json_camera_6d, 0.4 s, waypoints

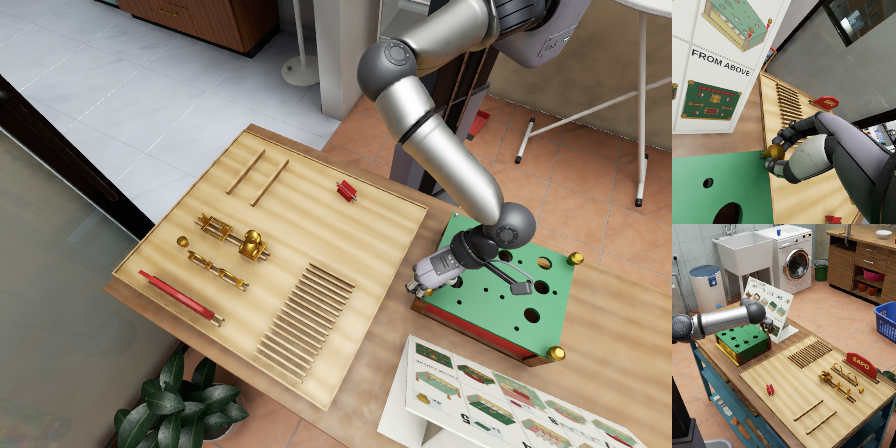R 172 124 634, 3 48 88, -96 27 -11, 18, tips 13 22 104, 20 52 105, 5 53 105, -8 36 47. Base. Camera 748, -3 -48 -88
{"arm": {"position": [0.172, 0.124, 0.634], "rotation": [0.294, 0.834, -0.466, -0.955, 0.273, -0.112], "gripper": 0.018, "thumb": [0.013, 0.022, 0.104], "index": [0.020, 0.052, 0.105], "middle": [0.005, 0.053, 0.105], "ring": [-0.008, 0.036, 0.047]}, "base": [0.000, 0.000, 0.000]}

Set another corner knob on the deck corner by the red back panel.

{"arm": {"position": [0.173, 0.128, 0.640], "rotation": [0.294, 0.834, -0.467, -0.955, 0.273, -0.113], "gripper": 0.003, "thumb": [0.015, 0.038, 0.100], "index": [0.019, 0.043, 0.102], "middle": [0.005, 0.045, 0.102], "ring": [-0.008, 0.036, 0.047]}, "base": [0.000, 0.000, 0.000]}
